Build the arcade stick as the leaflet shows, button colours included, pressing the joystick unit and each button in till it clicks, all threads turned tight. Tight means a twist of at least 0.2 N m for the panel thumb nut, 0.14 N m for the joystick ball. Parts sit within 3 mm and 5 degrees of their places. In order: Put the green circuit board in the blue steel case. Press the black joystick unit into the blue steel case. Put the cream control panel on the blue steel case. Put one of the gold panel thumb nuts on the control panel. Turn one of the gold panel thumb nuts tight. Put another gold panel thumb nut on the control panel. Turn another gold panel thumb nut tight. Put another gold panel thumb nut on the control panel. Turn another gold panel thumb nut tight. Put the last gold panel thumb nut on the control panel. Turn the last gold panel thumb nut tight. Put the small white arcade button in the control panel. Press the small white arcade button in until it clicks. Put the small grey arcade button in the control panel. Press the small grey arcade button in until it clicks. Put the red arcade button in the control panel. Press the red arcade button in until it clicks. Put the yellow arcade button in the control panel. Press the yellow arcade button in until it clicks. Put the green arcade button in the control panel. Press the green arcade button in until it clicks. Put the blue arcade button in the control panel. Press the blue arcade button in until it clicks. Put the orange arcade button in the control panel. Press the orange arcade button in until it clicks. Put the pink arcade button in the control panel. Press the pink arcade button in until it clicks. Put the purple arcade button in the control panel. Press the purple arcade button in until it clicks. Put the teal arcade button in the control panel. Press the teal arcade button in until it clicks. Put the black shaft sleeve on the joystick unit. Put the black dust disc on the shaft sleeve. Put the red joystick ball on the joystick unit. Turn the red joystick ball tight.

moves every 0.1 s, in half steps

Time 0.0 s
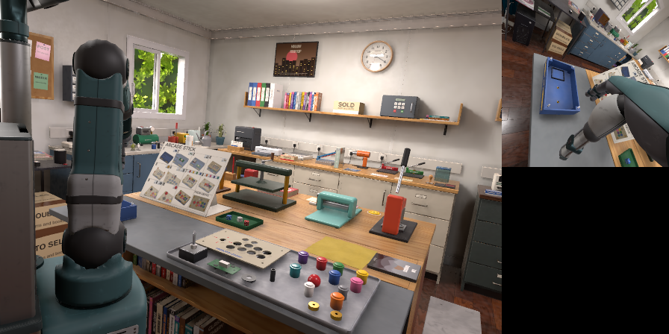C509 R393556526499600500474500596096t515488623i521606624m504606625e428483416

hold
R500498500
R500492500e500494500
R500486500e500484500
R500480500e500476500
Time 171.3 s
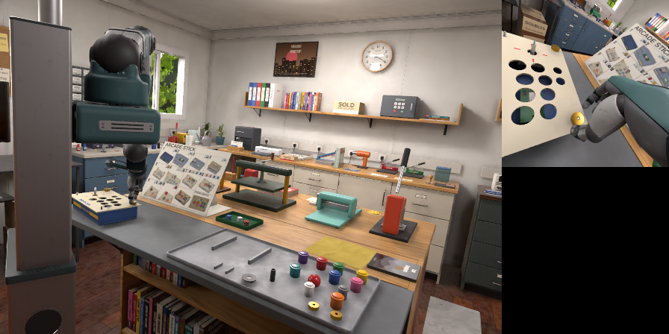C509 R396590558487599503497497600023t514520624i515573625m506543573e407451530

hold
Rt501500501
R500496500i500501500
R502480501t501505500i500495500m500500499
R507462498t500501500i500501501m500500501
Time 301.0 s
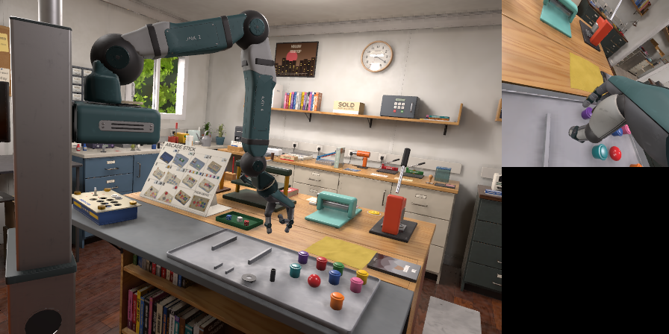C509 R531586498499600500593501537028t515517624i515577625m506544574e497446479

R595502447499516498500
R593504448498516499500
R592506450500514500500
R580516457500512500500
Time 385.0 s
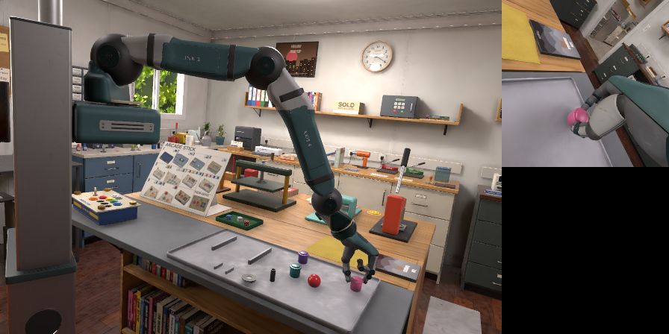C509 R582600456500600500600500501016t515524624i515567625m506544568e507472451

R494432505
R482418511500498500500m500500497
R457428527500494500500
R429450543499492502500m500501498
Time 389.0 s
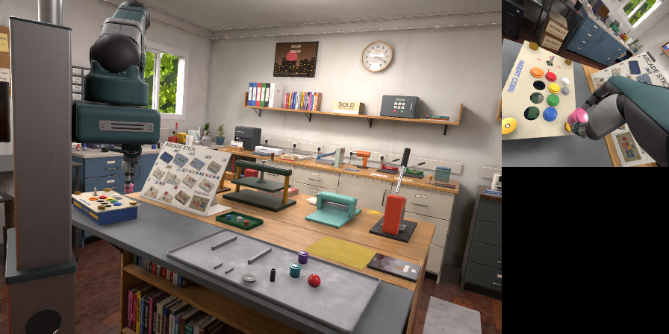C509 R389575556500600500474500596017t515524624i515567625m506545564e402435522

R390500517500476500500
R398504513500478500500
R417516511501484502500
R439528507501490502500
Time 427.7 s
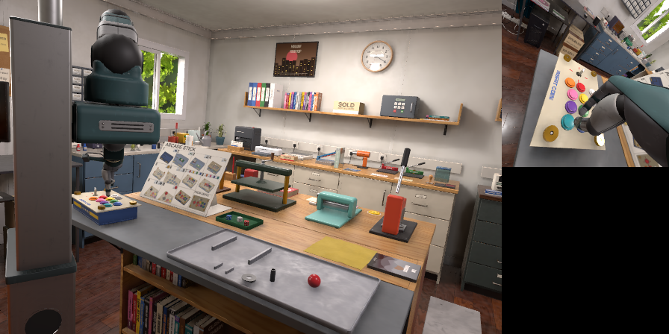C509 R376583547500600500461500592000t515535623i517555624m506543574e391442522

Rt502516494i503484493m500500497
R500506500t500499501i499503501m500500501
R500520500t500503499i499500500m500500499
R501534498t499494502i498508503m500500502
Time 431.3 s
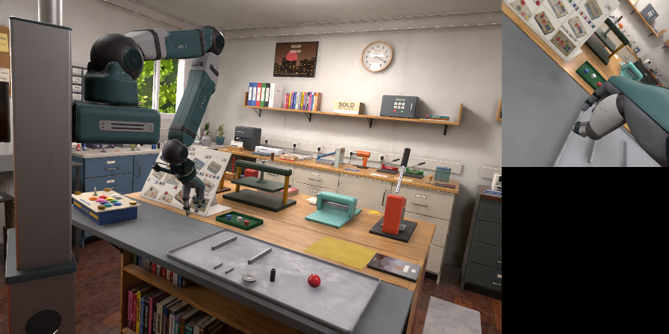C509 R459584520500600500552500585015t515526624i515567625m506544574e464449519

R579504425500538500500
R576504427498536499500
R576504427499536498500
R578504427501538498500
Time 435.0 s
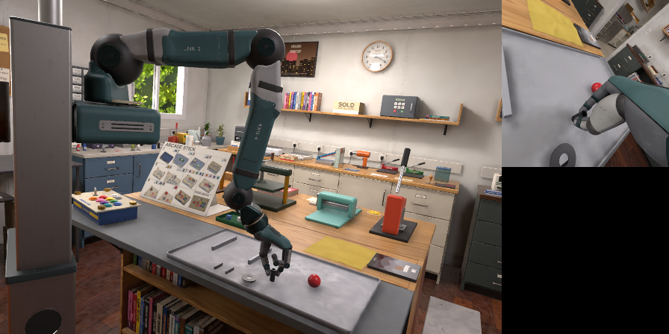C509 R526603460499600500600501505001t515535624i516558625m506544572e506462455

R500496500m500500497
R500478500m500500497
R500456500
R494432505500498500500m500500497
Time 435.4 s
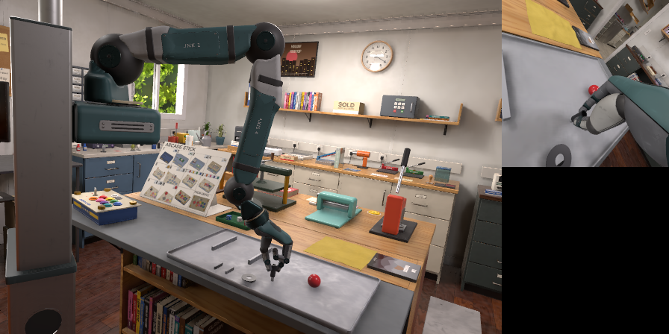C509 R526600460499600500600501505001t516535624i516558626m506544569e505457455

R485420514500496500500
R462430537500490500500
R439450557500482500500m500500497
R427472570500476500500
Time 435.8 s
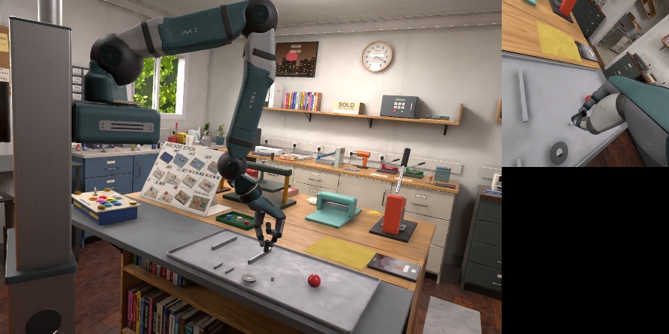C509 R520585465500600500599500511001t516535624i516558626m507544566e500443460

R421490576500474500500
R418498580500470500500m500501498
R418498580500468500500
R417496582502468501500
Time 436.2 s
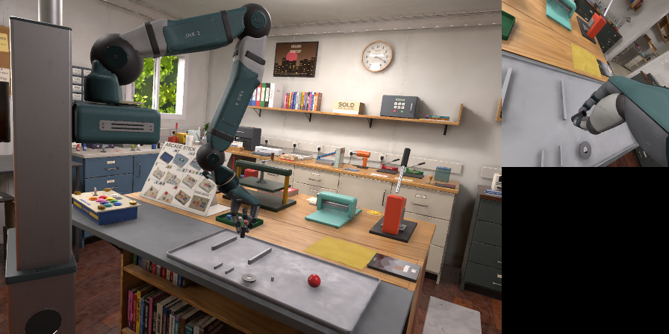C509 R501582482500600499594500534001t516535624i516558626m507545563e496444477

R417498582501466502500
R418498580501464502500
R418498578502462501500
R420496578502462501500
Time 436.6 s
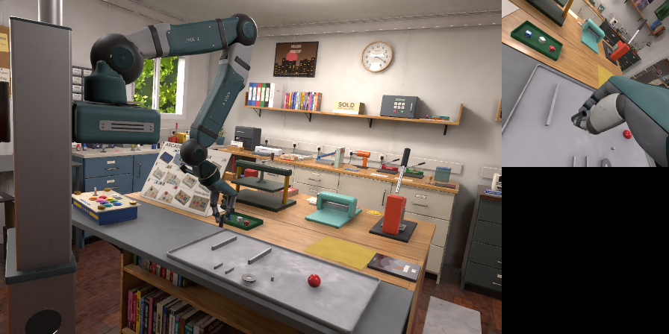C509 R484581498500600500582500558001t516535624i516558626m507545563e487445496

R420496578502462501500
R421496576502462501500
R419498574500462500500
R419498576500462500500
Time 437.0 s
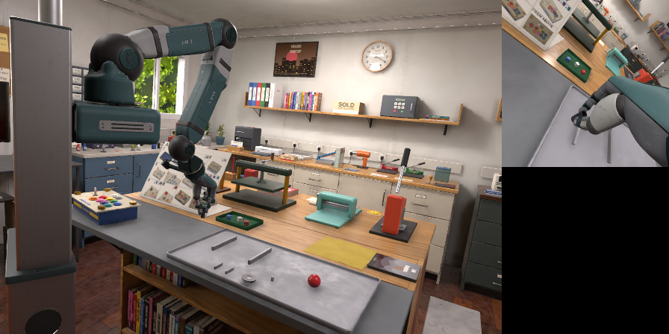C509 R468580513500600500562500578001t516535624i516558626m507545563e472445512

R418496580502462501500
R414496579501462502500
R412496578499462502500
R412496576500464500500
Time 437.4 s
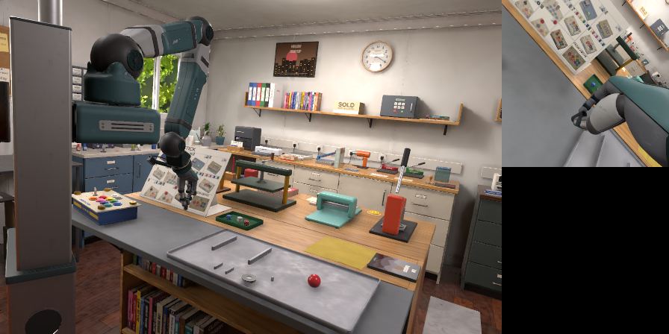C509 R450580529500600500538500593001t516535624i516558626m507545563e452441522

R409496573502466501500
R406496570501468502500
R403496567501468502500
R402496562500470500500
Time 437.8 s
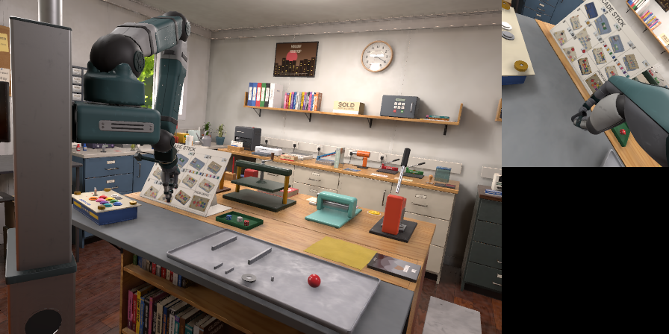C509 R431579544500600500514500599001t516535624i516558626m507545563e433439526

R401496560500470500500
R397494557501472502500
R395494552501474502500
R396494546502474501500
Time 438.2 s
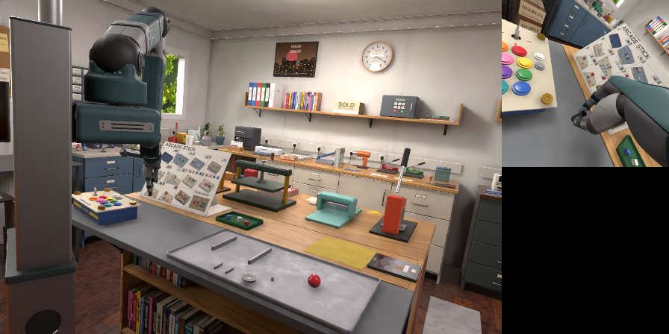C509 R413578555500600500495500600001t516535624i516558626m507545562e416437526

R395494544500474500500
R392494541499476502500
R390496538499478502500
R391496536501478502500
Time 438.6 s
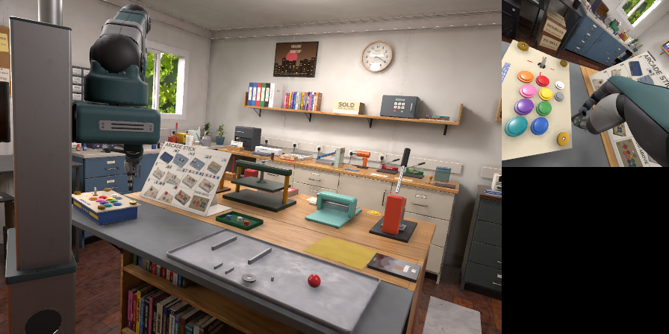C509 R388577565500600500475500597001t516535624i516558626m507545562e403437524

R393494535502480501500t502510497i501489496
R393494535500482500500
R393494535500482500500
R401496531502484501500
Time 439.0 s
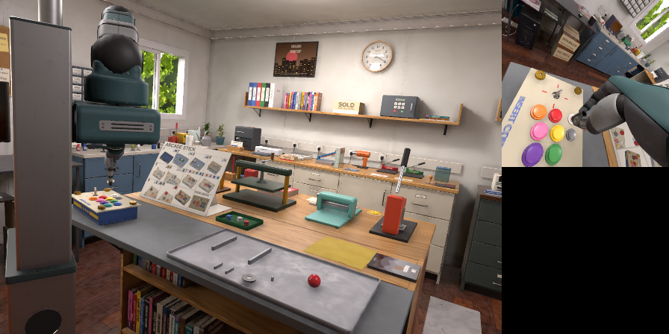C509 R366576573500600500461500592002t517535624i516558626m507545562e392440521

R412500528501486502500
R434508520499492502500
R457516512500494500500
R477512506
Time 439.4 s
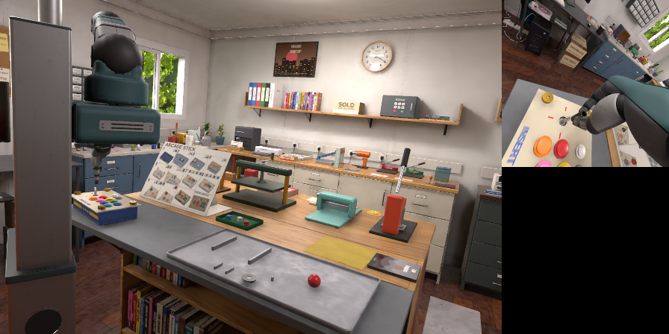C509 R351578578500600500454500589002t517535624i516558626m507545562e385445521

hold
hold
hold
R499506502
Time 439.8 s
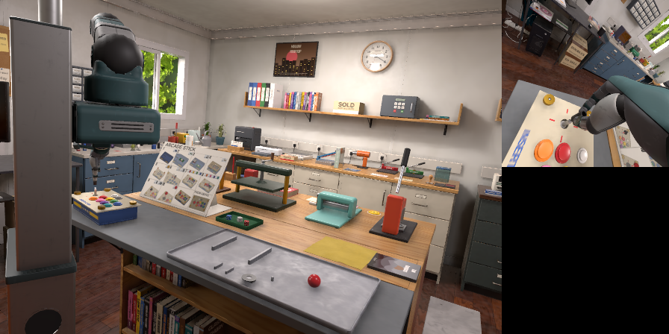C509 R350578578500600500453500588002t517535624i516558626m507545562e385446521

R501512502
R502514501
R500514500
R500514500
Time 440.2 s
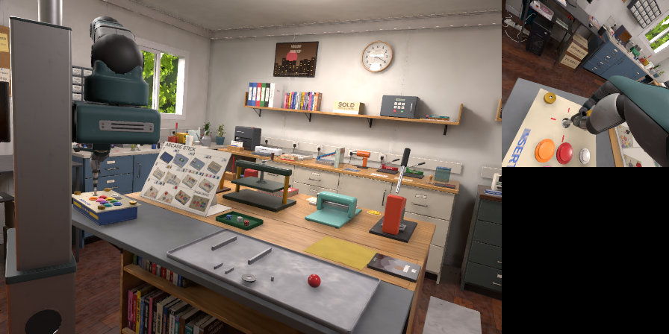C509 R350581578500600500453500589002t517535624i516558626m507545562e384449522

R500514500t500510497
R501516498
R501514498
R502510501
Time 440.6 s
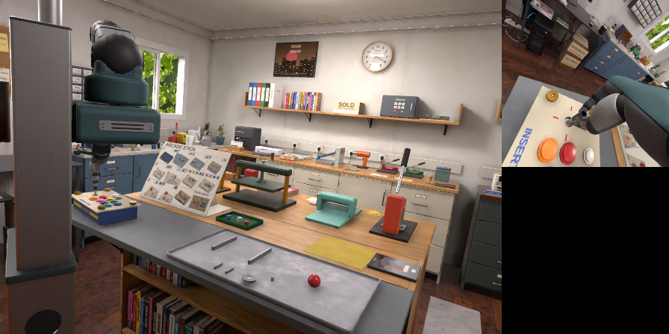C509 R350584578500600500453500589002t516535624i516558625m507545562e384451522

hold
R500500500
hold
R501502498
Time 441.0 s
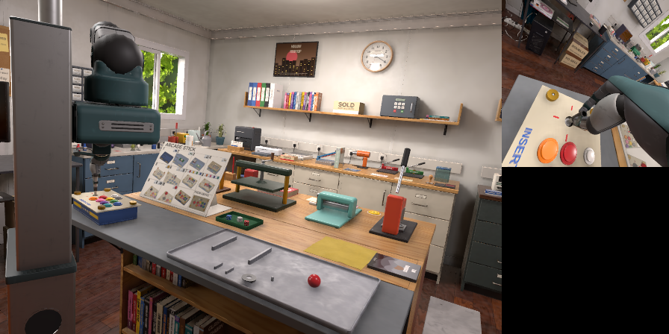C509 R350585578500600500454500589002t516535624i516558625m507545562e384452523

R500510500
R500518500
R501522498
R501522498
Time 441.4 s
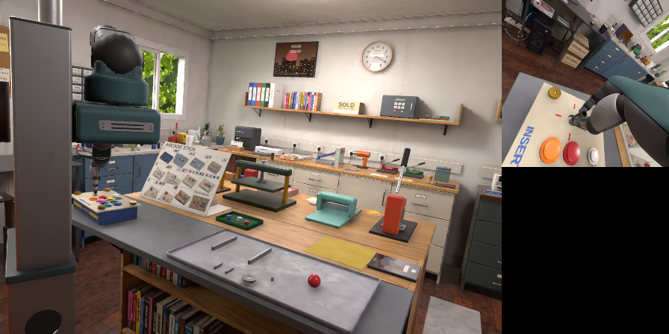C509 R350588578500600500454500589002t516535624i516558626m507545562e383455523

R500518500
R500514500t500508497i502492497
Rt500503499i501497499
R501504498t500499500i500501500
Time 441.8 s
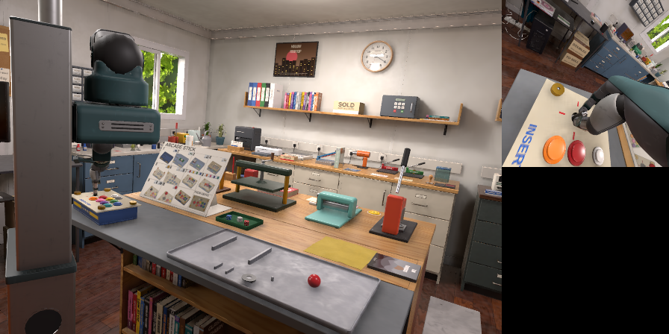C509 R350591578500600500454500589002t516534624i516558625m507545562e383458524

Rt500497500i499503500
R500500500t500495500i499505500
Rt500492500i499509500m500499505
Rt500495500i500507500m500499504
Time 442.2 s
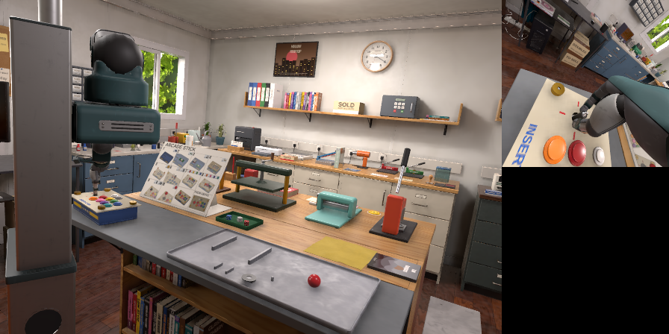C509 R350592578500600500454500589010t516529624i515564626m507545563e383458524

Ri500503500m500499508
Rm500500505
hold
Rm500500502
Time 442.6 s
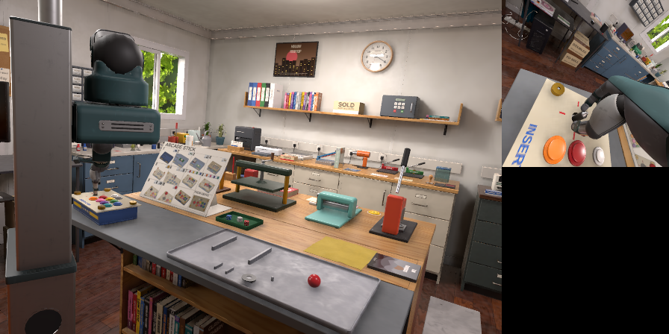C509 R350592578500600500454500589014t516526624i515567626m507544571e383458524

Rm500500502
hold
R500498500m499500502
hold
R501498498m500500502
Rm500500501
hold
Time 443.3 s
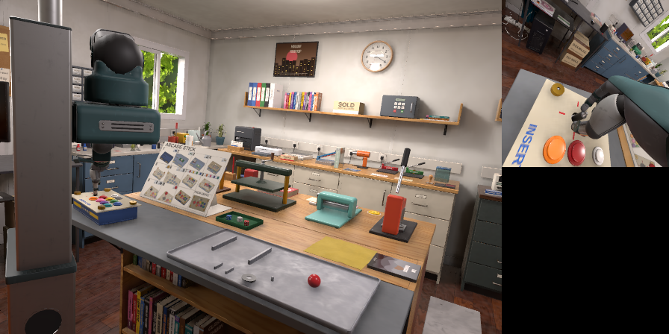C509 R350591578500600500454500589014t516526624i515567626m506543574e383457524

R500500500
R500496500
R500476500
R500456500
R501448498
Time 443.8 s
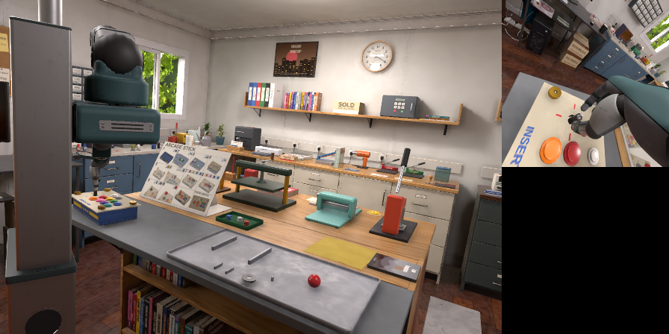C509 R350586578500600500454500589014t516526624i515567626m506543574e384453523

R501452498
R500470500
hold
hold
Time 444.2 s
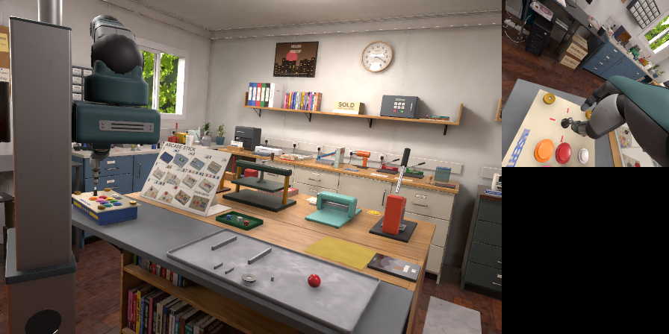C509 R350580578500600500454500589014t516526624i515567626m506543574e385447521

R500500500
hold
Rt499496501i499506501
Rt499485502i499518502
Rt499471501i499528501
Rt500468498i500529498
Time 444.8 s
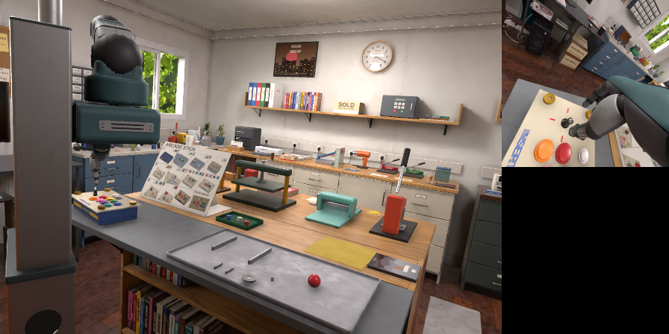C509 R350580578500600500454500589036t515512627i514584628m506543574e385447521

Rt501475496i501521496
hold
hold
hold
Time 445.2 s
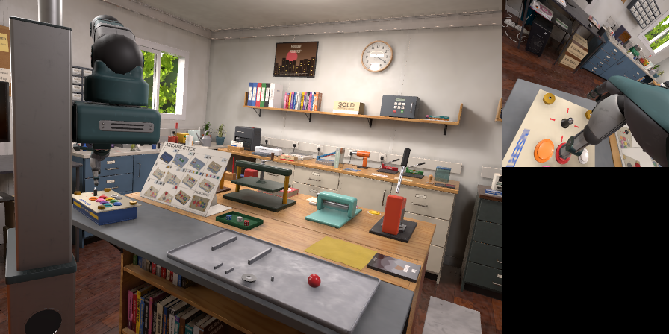C509 R350580578500600500454500589071t515488623i515604624m506543574e385447521

hold
R518490495500504500500t500504501i500498501
R541484487500506500500t500516501i500488501
R569488479500510500500t500517498
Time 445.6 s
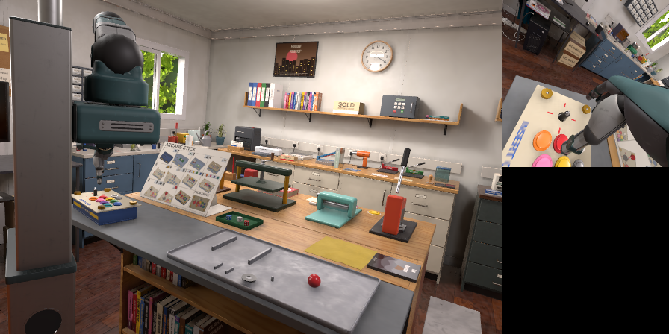C509 R354578577500600500456500590064t516493624i515600625m506543574e386445521

R589498475500514500500t500514495i500487496
R600504472500518500500t500512488i500489488
R607506470500520500500t500511486i500488484
R610508468500520500500t500506498i500496498m500500499
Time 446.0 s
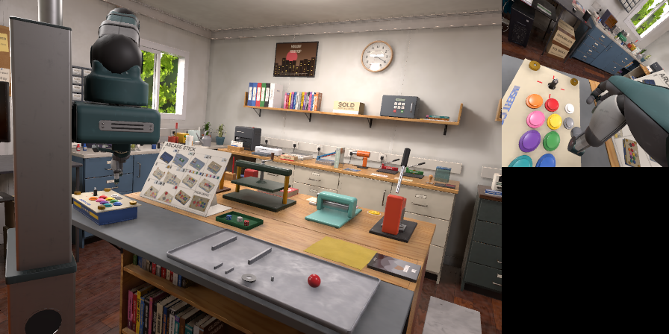C509 R378579570499600501469499595033t516514611i515580612m506543574e396441523

R608508468500520500500t500500498i500499495m500500501
R607508463498522499500t500500498i500500499m500500501
R606506461498522499500t500503495i501496496m500500499
R605506456501522498500t500506496i501495499m500500497
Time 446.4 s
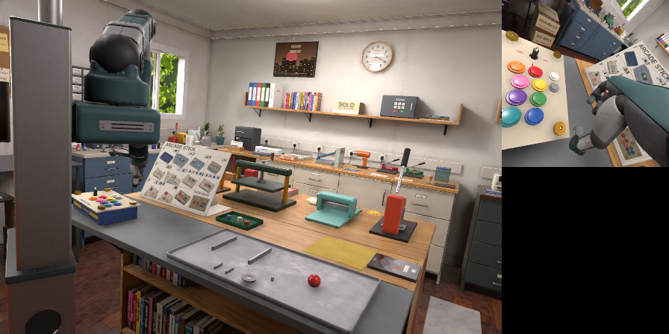C509 R400580562499600500485500599030t516516610i516579611m506544574e408440526

R605508450501522498500t500498501i500500499m500500499
R600508444498524499500t500499501i500499499
R597506441498526499500t499497501i499503500m500500502
R594506436500526500500t500502500i500499500m501500500
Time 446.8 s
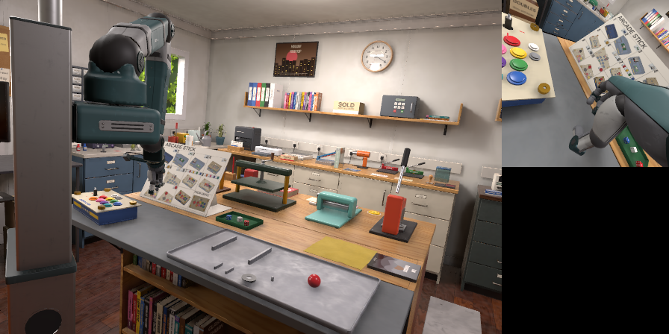C509 R420581550499600500503500600031t515515610i516578611m506543574e422441528

R592506431501526498500t500504499i500496499m500500497
R589506426500528500500t500505499
R584506421498530499500m500500497
R581506418498530499500t500497498i500504498m500500503
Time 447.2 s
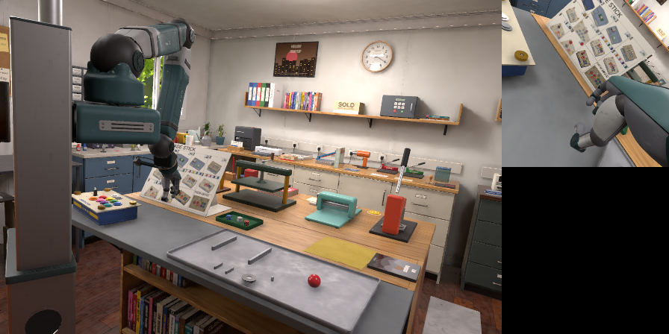C509 R436582536499600500522500598024t515519609i516574610m506543571e438444528

R579506417501532498500i500504498
R578506415501536498500
R575506416498536499500
R574504420498538499500
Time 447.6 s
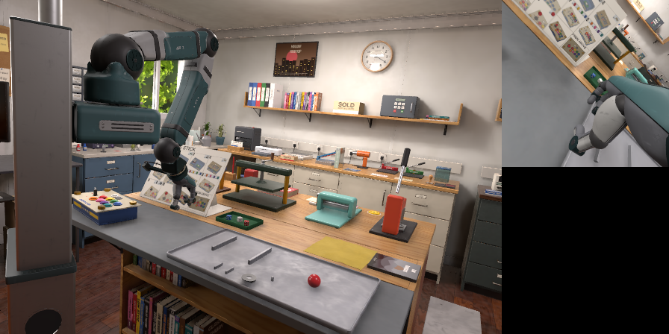C509 R452584518499600500546500589030t515516608i516578608m506543574e458450523

R572504421500538500500
R567504424501538498500
R564506425498538499500
R563506429498538499500
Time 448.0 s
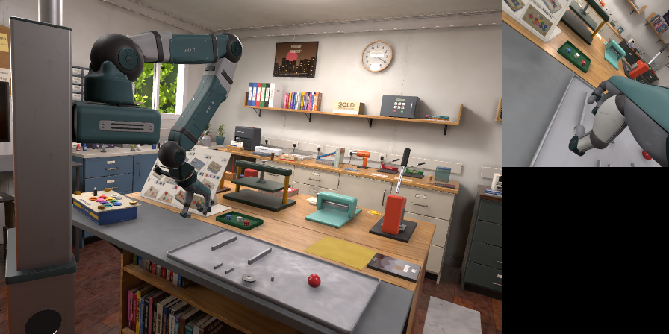C509 R468585501499600500572501569030t516516608i516578608m506544574e478454510

R563504429499538498500
R563504429499538498500
R564504427498538499500
R564504425498538499500
